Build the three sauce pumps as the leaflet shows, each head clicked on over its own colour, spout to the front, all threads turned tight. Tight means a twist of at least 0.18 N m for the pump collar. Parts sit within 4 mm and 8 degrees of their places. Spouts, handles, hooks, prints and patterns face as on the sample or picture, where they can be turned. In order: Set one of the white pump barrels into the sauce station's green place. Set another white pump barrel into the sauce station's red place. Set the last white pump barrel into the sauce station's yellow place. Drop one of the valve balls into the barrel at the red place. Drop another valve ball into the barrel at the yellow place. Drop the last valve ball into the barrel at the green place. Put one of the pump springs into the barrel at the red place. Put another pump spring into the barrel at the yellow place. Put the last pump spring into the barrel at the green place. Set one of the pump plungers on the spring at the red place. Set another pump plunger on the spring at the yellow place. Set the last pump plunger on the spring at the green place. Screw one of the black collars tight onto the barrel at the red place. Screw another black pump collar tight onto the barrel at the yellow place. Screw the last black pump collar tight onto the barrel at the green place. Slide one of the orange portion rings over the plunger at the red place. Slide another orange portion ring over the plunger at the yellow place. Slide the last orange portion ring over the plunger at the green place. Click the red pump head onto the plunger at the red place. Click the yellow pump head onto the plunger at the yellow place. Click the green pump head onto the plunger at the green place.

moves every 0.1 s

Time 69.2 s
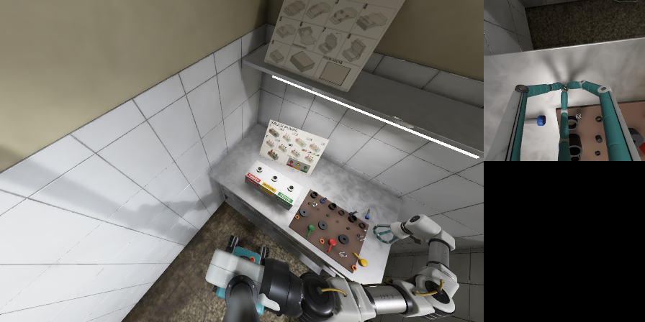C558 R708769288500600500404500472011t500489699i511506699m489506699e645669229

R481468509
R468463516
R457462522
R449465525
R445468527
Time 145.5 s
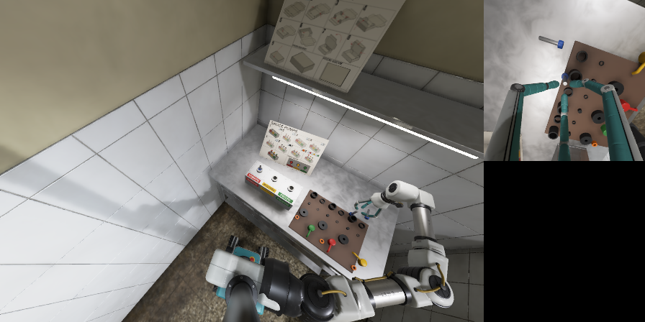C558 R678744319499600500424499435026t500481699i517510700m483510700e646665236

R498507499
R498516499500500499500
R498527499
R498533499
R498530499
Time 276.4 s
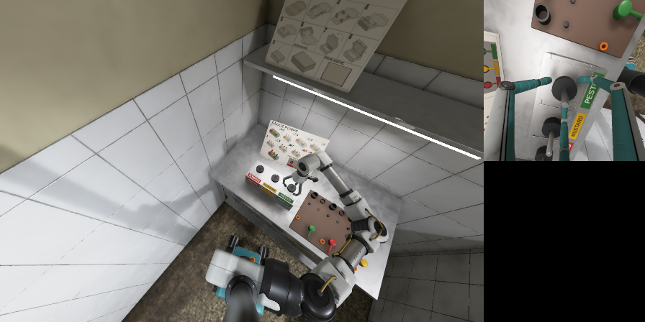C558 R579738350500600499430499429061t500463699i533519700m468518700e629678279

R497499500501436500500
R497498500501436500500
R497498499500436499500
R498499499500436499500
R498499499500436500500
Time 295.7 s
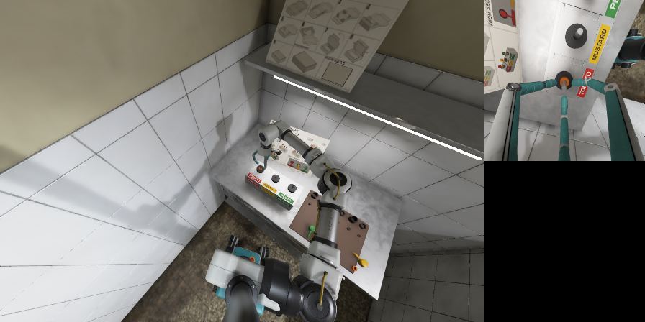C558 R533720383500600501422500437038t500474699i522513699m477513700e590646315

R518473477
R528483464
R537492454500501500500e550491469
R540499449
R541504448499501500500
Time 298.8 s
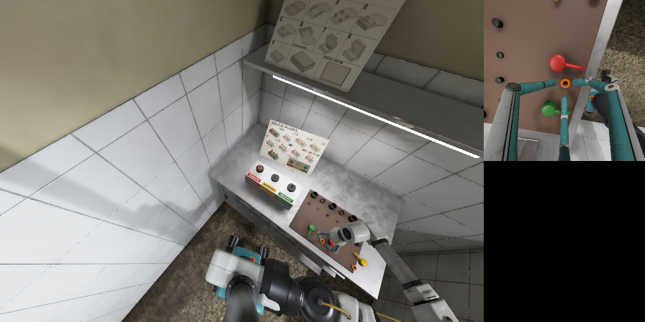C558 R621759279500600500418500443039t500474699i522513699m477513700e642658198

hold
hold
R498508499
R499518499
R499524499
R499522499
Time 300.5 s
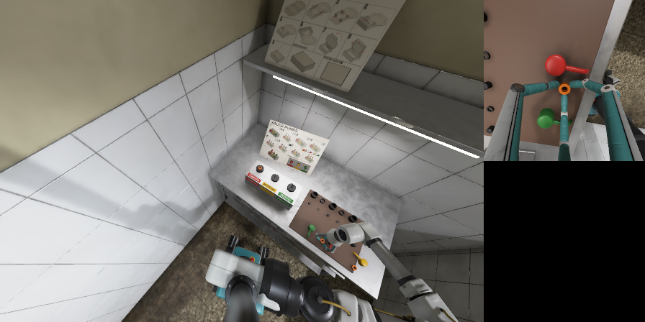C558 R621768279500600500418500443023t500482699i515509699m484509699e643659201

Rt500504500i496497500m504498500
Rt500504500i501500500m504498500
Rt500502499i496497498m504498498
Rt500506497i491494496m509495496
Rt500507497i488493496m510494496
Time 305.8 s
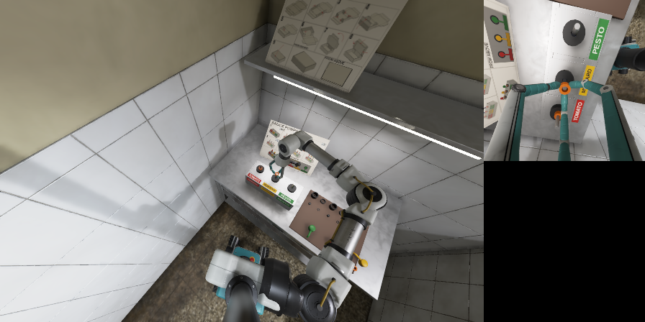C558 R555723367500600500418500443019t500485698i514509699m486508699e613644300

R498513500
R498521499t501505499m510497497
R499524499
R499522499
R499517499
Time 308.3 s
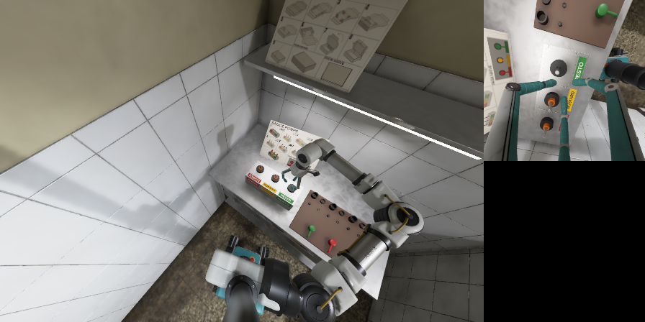C558 R573715346500600501421500439038t500474699i522513699m478513700e630641282

R539508449499497500500
R539509449499497499500
R539511450499497499500
R539512450499497499500
R539513450499497500500e519512434
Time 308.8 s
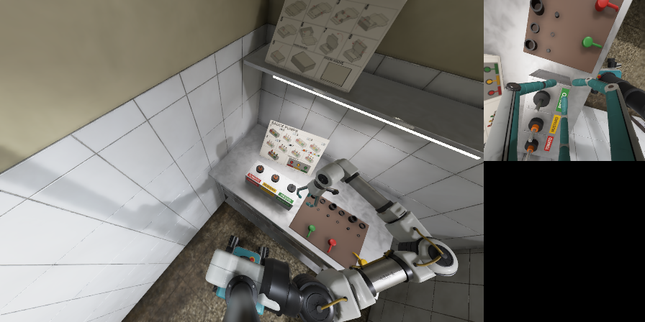C558 R591720325500600500424500435038t500474699i522513699m478513700e643646256

R539513449499497500500e515512431
R539514450500497500500e510514430
R539515450500497499500e506515428
R538516450500497499500
R538516451499497500500
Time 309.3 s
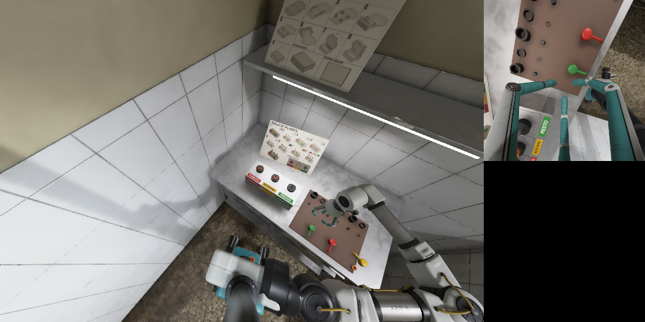C558 R609727303500600501427501432038t500474699i522513699m478513700e647652225

R538517451499497500500
R539518451499497500500
R538519451500497499500
R538519451500497499500
R538520451500497499500e476512442
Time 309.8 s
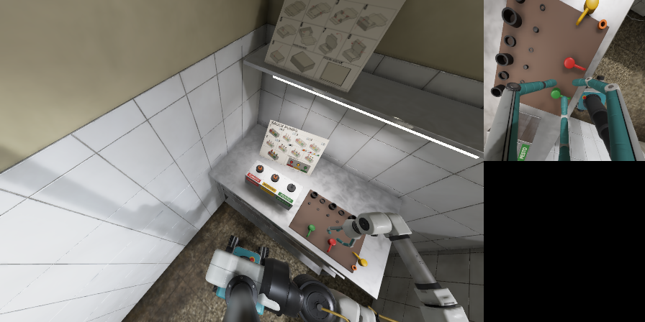C558 R627736282500600501430500428038t500474699i522513699m478513700e641658196

R538521452499497499500e476510446
R538522453500497500500e474509451
R537523452499497500500e474508455
R537524452500497499500
R536525454500497499500
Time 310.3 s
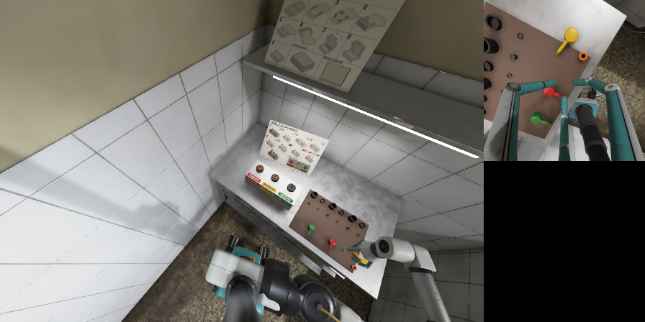C558 R645747261499600500434500425038t500474699i522513699m478513700e630662175

R534527456500497499500
R531528461499497499500e484504480
R522526471e490504488
R513521483500498499500
R506513492
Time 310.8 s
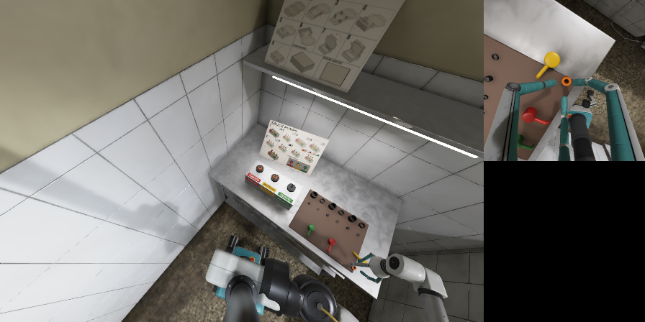C558 R656759248500600500437500422038t500474699i522513699m478513700e624663167

hold
R500500500500500500500
hold
hold
R498499500
hold
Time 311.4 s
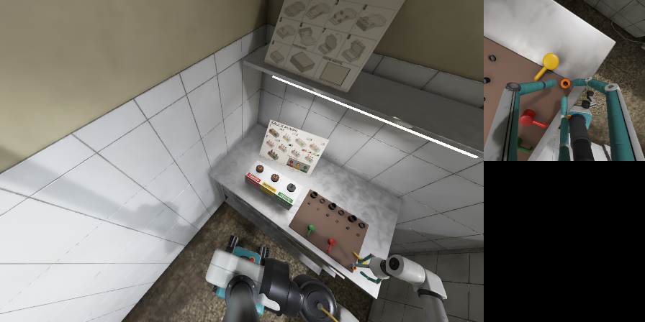C558 R656760247500600500437500422038t500474699i522513699m478513700e624663167

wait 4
R499498501
hold
hold
R499499501
hold
hold
R499509500
R499519500
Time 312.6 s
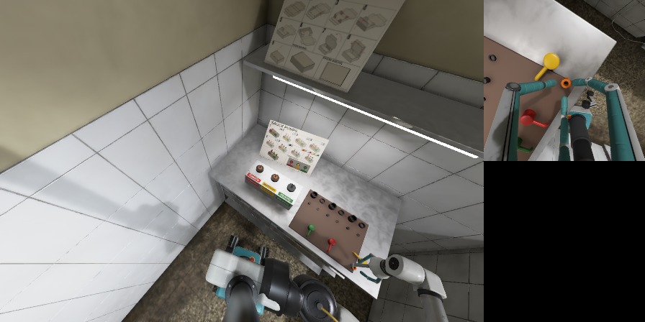C558 R656760247500600500437500422038t500474699i522513699m478513700e624663167

R499524499
R499522500e504504505
R499514500
hold
hold
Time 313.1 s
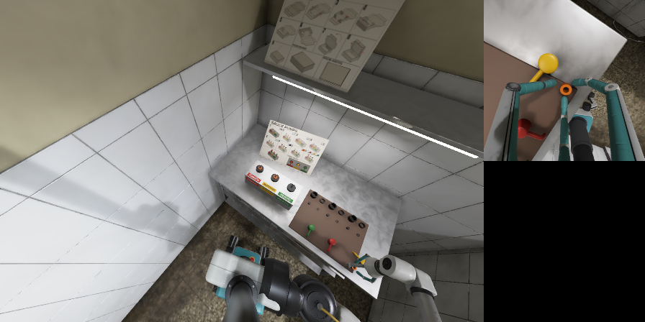C558 R656769247500600500437500422038t500474699i522513699m478513700e626664170

R498499500
hold
Rt500501501i498499500m502499500
Rt500504500i496497500m504498500
Rt500504500
R499499500t500505500i496497500m504498500
Rt500504500i496498500m504498500
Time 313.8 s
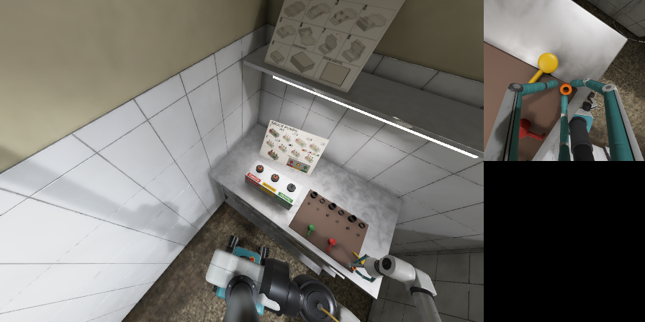C558 R656769247500600500437500422029t500479699i518510699m482511699e626664169

Rt500504500i496498500m504498500
Rt500505500i496498500m504498500
Ri496498500m504497500
Rt500501500i499500500m501499500
Rt500503499i494496498m506496498
Rt500508497i489493496m511494496
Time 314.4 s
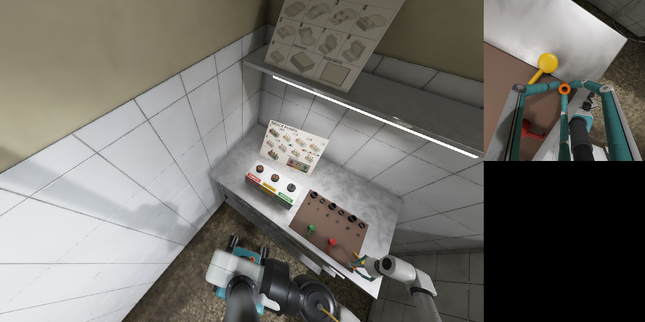C558 R656769247500600500437500422021t500483700i515509700m485509700e626664169

hold
R499498500
R498492501
R497484503i489494496
R491473511
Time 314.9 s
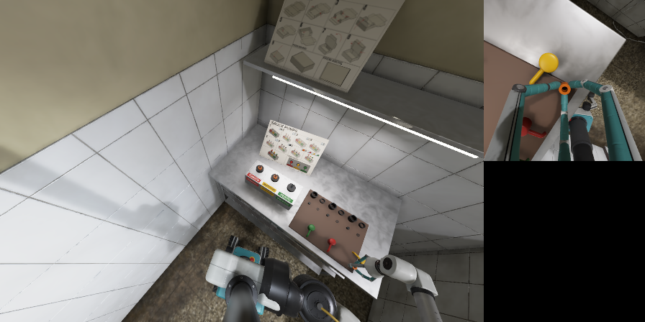C558 R656767247500600500437500422019t500484699i514508700m486508699e625663169

R485464521
R477459532e509500511
R471458539
R468460545
R466463547
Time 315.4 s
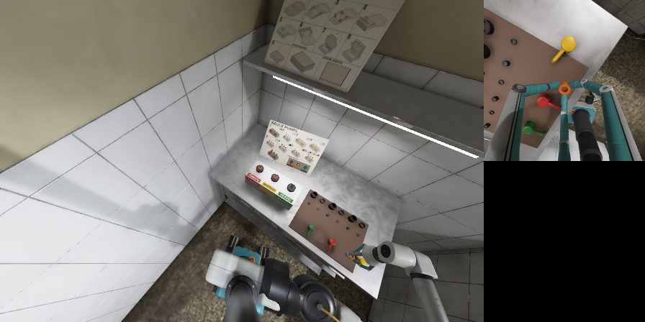C558 R646750261500600500437500422019t500484699i514508700m486508699e630662175

R464465548
R464467549
R463468549
R463469550
R463470550
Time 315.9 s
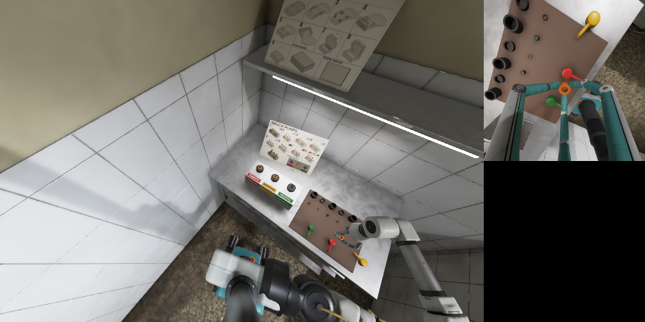C558 R631736283500600500437500422019t500484699i514508700m486508699e641658195

R462471551
R462472551
R461474551e510485561
R461475551t500506498m511496496e506483561
R461476551e502482562
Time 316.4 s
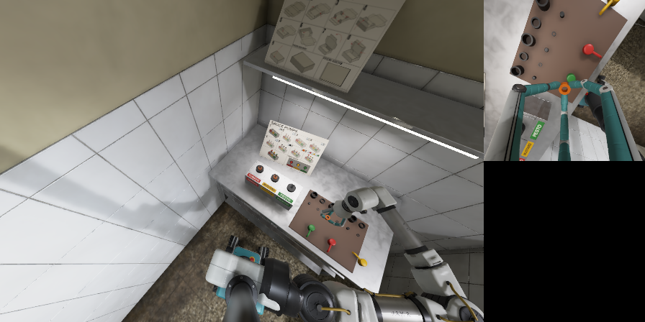C558 R614724305500600500437500422019t500484699i514508700m486508699e647653224

R461477551e498483561
R461478551
R460480552
R460483552
R461487551
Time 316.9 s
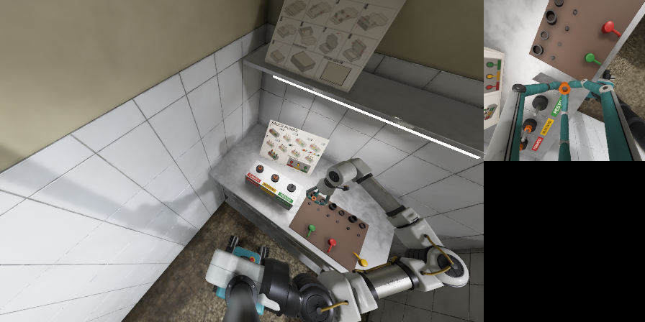C558 R597715328500600499437500422019t500484699i514508700m486509699e643644253

R463492547
R469499537
R478504526
R488505513
hold
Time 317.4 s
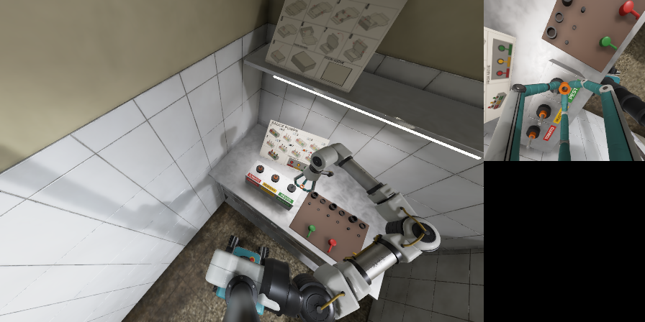C558 R586714343500600499437500422019t500484699i514508700m486509699e636642271

R498500500m509495497
hold
hold
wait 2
R498499498
hold
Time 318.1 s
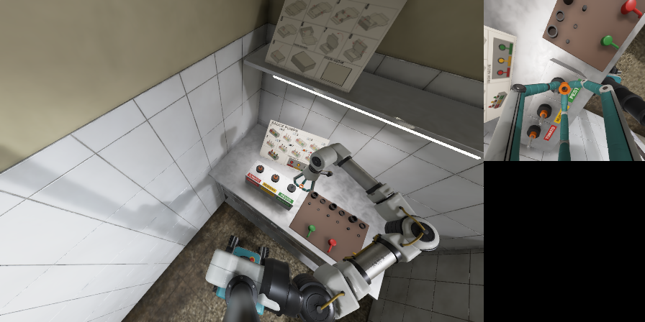C558 R585715344500600500437500422019t500484699i514508700m486508699e636643271

hold
R499498499
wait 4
Ri488493495m510496497
hold
hold
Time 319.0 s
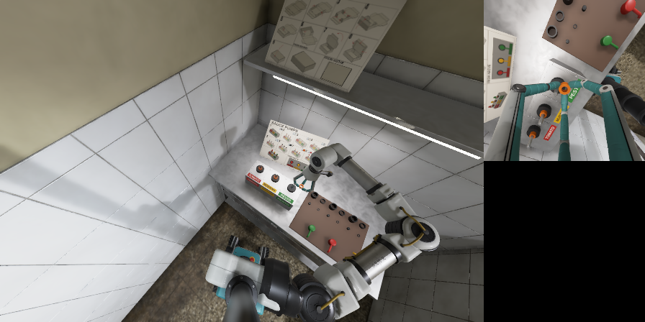C558 R585715344500600500437500422019t500484699i514508699m486508699e636642271

R494500504
R489502509e496498508
R484504514
R482505516
R484508514
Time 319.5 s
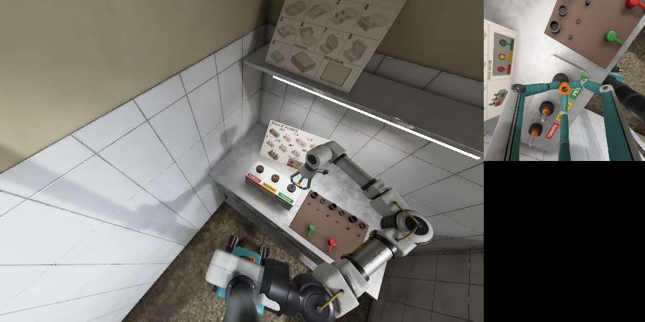C558 R581716348500600500437500422019t500484699i514508699m486508699e633642276

R488511510
R493511505
R497510501
R499509499
R499508499
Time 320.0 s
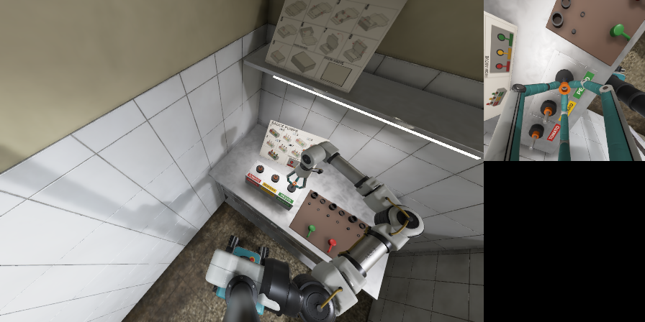C558 R579721351500600500437500422019t500484699i514508699m486508699e631644280

R499505499
hold
hold
hold
R498505499
R498513500
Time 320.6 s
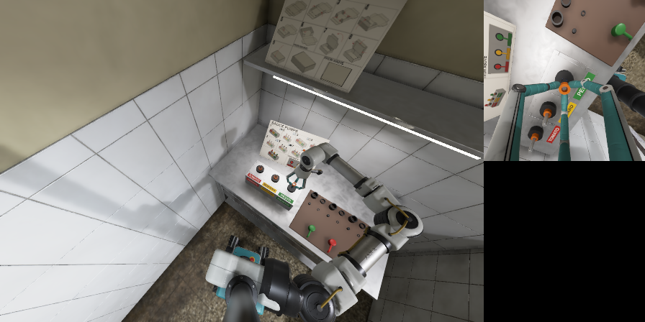C558 R579723351500600500437500422019t500484699i514508699m486508699e632645280

R499521499
R499524499
R499522499
R498517499
R498510499
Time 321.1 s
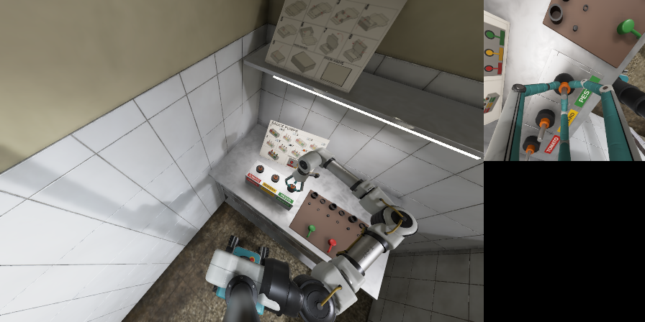C558 R579733350500600500437500422019t500484699i514508699m486508699e632650280

hold
hold
hold
R499498500t500504499i491496497m507497498
Rt500501500i497499499m502499499
Rt500499500i501500500m499500500
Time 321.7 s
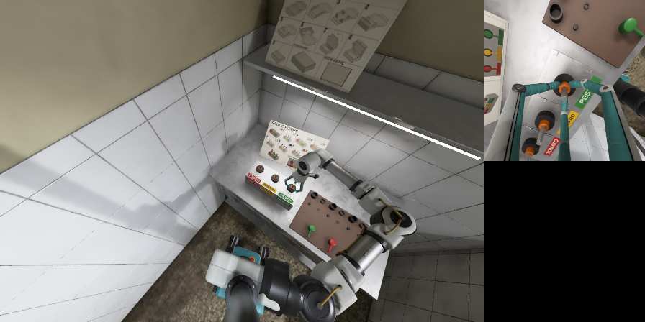C558 R579734351500600500437500422020t500484699i514508699m486509699e632650280

R498496499t500499500i501500500m499501500
R498491499t500498500i502501500m499501500
R498484499t500498500i502501500m498501500
R499472499t500494500i505503500m495503500
R499461499t500489500i509506500m490505500e502482494
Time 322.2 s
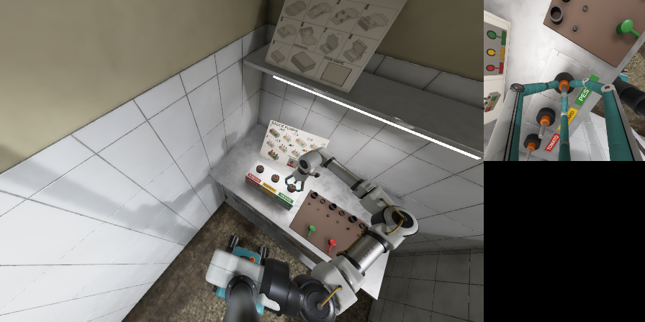C558 R579729350500600500437500422027t500480699i518510699m483510699e632648280

R502460496t500488500i510506500m490506500
R505467490
R515481477
R525493464m499501500
R534504453m499500500
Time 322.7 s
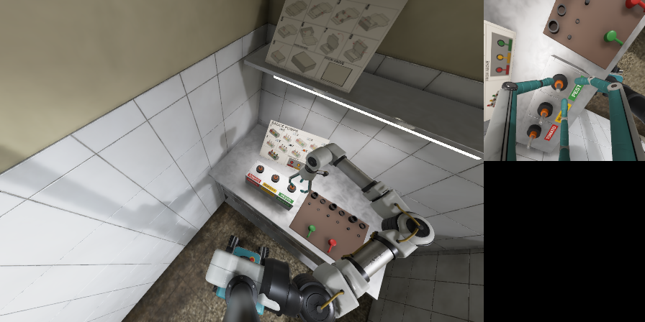C558 R584718344500600500437500422051t500468699i527516699m473516699e636643271

R537511448
R538516447500499500500
R537519448
R537521448
R537523448
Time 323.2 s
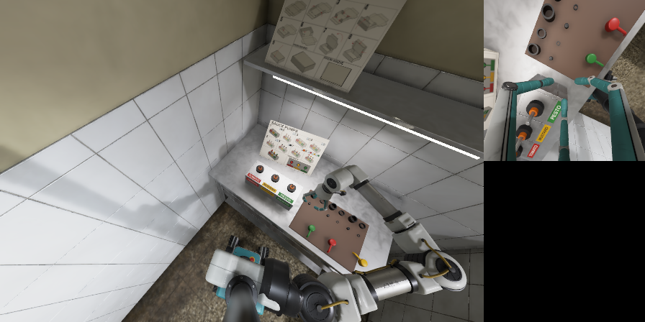C558 R599724324500600501438501422051t500468699i527516699m472516699e646649244

R536525448
R536526449
R536527450499499499500
R536527450
R535529450
